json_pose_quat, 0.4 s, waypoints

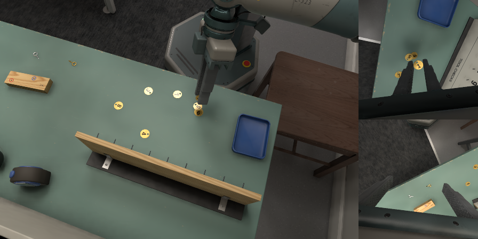R 641 50 220, 0 0 -100, 0 100 0, 128. L 504 455 71, 33 23 -92, 42 83 36, 24. Camera 724 662 620, -23 -31 -92, -82 58 1
{"right": {"position": [0.641, 0.050, 0.220], "rotation": [0.001, 0.000, 1.000, -0.001], "gripper": 0.128}, "left": {"position": [0.504, 0.455, 0.071], "rotation": [0.131, 0.243, 0.948, 0.157], "gripper": 0.024}}

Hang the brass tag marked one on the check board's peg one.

{"right": {"position": [0.641, 0.049, 0.220], "rotation": [0.001, 0.000, 1.000, 0.000]}, "left": {"position": [0.541, 0.493, 0.087], "rotation": [0.099, 0.561, 0.759, 0.316], "gripper": 0.022}}
